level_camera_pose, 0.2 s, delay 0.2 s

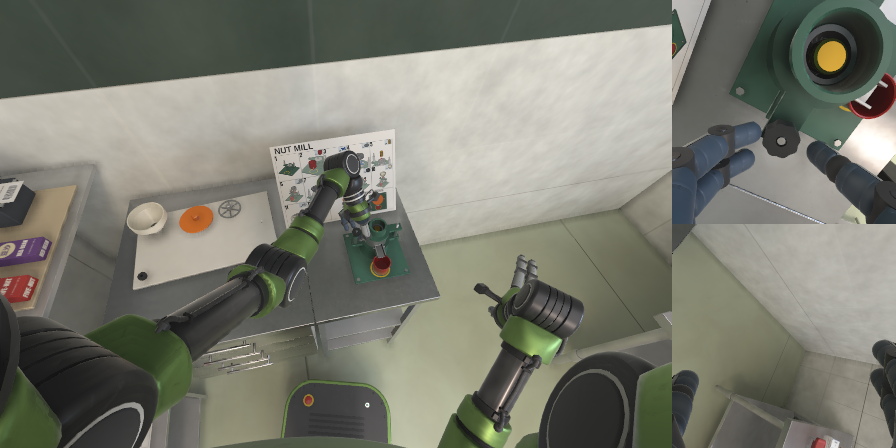R 413 671 256, 42 62 66, 34 -78 53, 126, tips 0 -75 146, 12 74 147, -12 74 147. L 60 781 480, 2 100 -2, 59 -3 -81, 36, tips 0 26 146, 12 -25 147, -12 -29 147. Base. Camera 918, 0 84 55, 100 0 0
R603668314542562566534422553126t500500500i500500500m500500500 L515695370502600498559497419036t500500500i500500500m500500500 B500500500

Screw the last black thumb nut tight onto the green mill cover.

L513689375502600498569498427044t500505500i500496500m500499500
